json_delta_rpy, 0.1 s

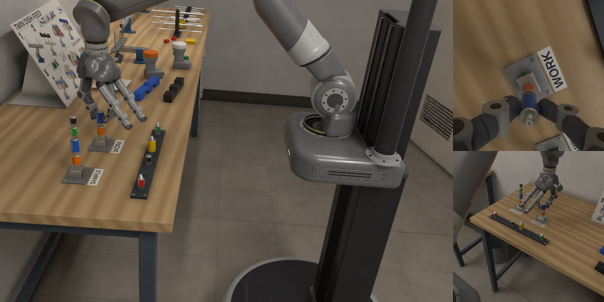R 693 15 980, 0 0 -100, -88 47 0, 17, tips 0 -21 177, 30 124 157, 0 20 179, -30 125 157. Base. Camera 367 1215 1541, -2 -88 -48, -100 -1 8

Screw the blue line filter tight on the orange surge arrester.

{"arm": {"position": {"x": 0.0, "y": 0.4, "z": -0.3}, "rotation": {"roll": 0.0, "pitch": 0.0, "yaw": -3.4}, "grip": 0.01, "thumb": {"thumb_x": 0.0, "thumb_y": 5.4, "thumb_z": -1.8}, "index": {"index_x": 0.0, "index_y": -3.0, "index_z": 2.4}, "middle": {"middle_x": 0.0, "middle_y": -8.2, "middle_z": -3.3}, "ring": {"ring_x": 0.0, "ring_y": -3.0, "ring_z": 2.4}}}
